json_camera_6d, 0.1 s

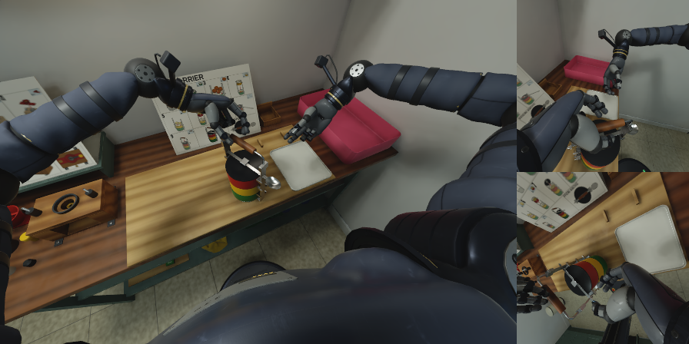R 98 -110 513, -72 66 -19, -9 18 98, 29, tips 15 25 125, 24 69 125, 7 68 125, -10 40 66, -22 39 59. L -56 -99 454, 51 80 31, -65 60 -48, 40, tips 15 -19 125, 24 -74 125, 6 -74 125, -10 -40 66, -21 -40 59. Head -19 56. Camera 618, 0 -56 -83
{"right": {"position": [0.098, -0.110, 0.513], "rotation": [-0.683, -0.727, 0.071, -0.089, 0.180, 0.980], "gripper": 0.029, "thumb": [0.015, 0.025, 0.125], "index": [0.024, 0.069, 0.125], "middle": [0.007, 0.068, 0.125], "ring": [-0.010, 0.040, 0.066], "little": [-0.022, 0.039, 0.059]}, "left": {"position": [-0.056, -0.099, 0.454], "rotation": [0.570, -0.039, -0.821, -0.646, 0.596, -0.477], "gripper": 0.040, "thumb": [0.015, -0.019, 0.125], "index": [0.024, -0.074, 0.125], "middle": [0.006, -0.074, 0.125], "ring": [-0.010, -0.040, 0.066], "little": [-0.021, -0.040, 0.059]}, "head": [-0.332, 0.976]}

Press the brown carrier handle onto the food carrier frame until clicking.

{"right": {"position": [0.098, -0.110, 0.512], "rotation": [-0.683, -0.727, 0.071, -0.089, 0.180, 0.980], "gripper": 0.029, "thumb": [0.015, 0.024, 0.124], "index": [0.023, 0.068, 0.125], "middle": [0.007, 0.068, 0.125], "ring": [-0.010, 0.040, 0.066], "little": [-0.021, 0.039, 0.059]}, "left": {"position": [-0.081, -0.113, 0.443], "rotation": [0.570, -0.040, -0.821, -0.645, 0.596, -0.478], "gripper": 0.040, "thumb": [0.015, -0.019, 0.125], "index": [0.024, -0.074, 0.125], "middle": [0.006, -0.074, 0.125], "ring": [-0.010, -0.041, 0.067], "little": [-0.022, -0.039, 0.060]}, "head": [-0.331, 0.976]}
